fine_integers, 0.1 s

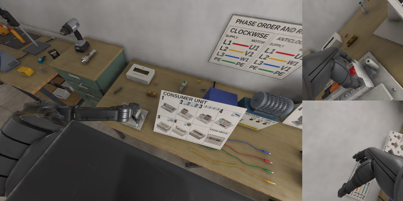R 448 -381 1493, 85 52 8, 53 -84 -15, 81, tips 13 -10 103, 18 89 104, 3 89 105, -11 90 102, -24 88 86. L 380 237 848, 3 4 -100, -100 0 -3, 31, tips 13 -9 104, 13 -68 106, 5 -37 53, -9 -35 47, -18 -35 43. Base. Head 22 58. Camera 116 25 1516, 49 20 -85, 38 -93 0
44767,-38108,149306,-18124,-3705,-18742,8060,1254,-1030,10331,1775,8899,10427,331,8948,10526,-1055,8990,10218,-2363,8785,8575,38005,23667,84836,-21873,21891,97,3071,1256,-919,10426,1317,-6754,10551,531,-3745,5306,-856,-3530,4715,-1814,-3519,4289,0,0,0,3855,10107

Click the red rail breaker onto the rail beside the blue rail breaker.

44783,-38101,149296,-18118,-3705,-18748,8060,1253,-1026,10332,1776,8898,10428,330,8947,10526,-1056,8989,10218,-2364,8785,8576,38004,23679,84774,-21869,21885,88,3979,1267,-297,10425,1326,-7332,10549,532,-3734,5828,-856,-3377,5080,-1765,-3301,4703,15,3,1,3831,10112
